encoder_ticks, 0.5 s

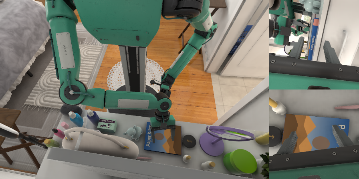R joints 58 -12 -108 81 -157 77 95, 460 239 61, 55 15 -82, 26 -97 0, 86. L joints -43 28 -29 99 -142 -48 -119, 253 212 13, 98 -22 0, 0 0 -100, 48. Torso joints 773. Camera 672 163 831, -53 -12 -84, -15 99 -5
2705,1913,822,2968,267,2922,3128,86,1563,2365,1721,3179,428,1507,690,48,773

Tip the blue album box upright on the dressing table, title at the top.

2694,1911,815,2952,258,2910,3130,86,1565,2365,1721,3178,428,1509,689,48,773
